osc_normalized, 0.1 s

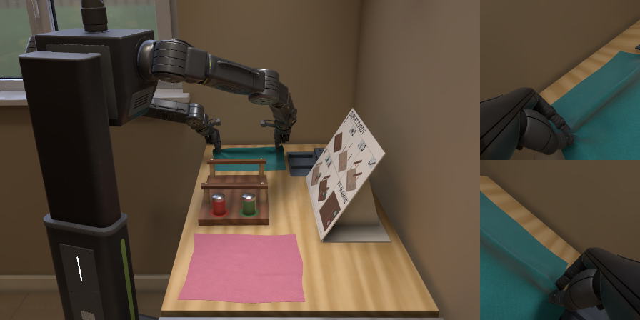R 629 -354 49, -2 6 -100, 96 29 -1, 0, tips 12 33 105, 14 43 106, 5 38 53, -9 36 47, -18 35 43. L 561 -130 49, 3 -26 -96, -99 -13 0, 0, tips 14 -30 105, 16 -43 105, 6 -38 53, -9 -36 47, -18 -35 43. Base. Camera -1010 -789 700, 87 32 -38, 33 -94 -2

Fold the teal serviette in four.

[0.000, 0.000, 0.000, 0.000, 0.000, 0.000, 1.00, 0.000, 0.000, 0.000, 0.000, 0.000, 0.000, 0.000, 0.000, 0.000, 0.000, 0.000, 0.000, 0.000, 0.000, 0.000, 0.001, 0.010, 0.004, 0.000, 0.000, 0.000, 1.00, 0.000, 0.000, 0.000, 0.000, 0.000, 0.000, 0.000, 0.000, 0.000, 0.000, 0.000, 0.000, 0.000, 0.000, 0.000, 0.000, 0.000, 0.000]
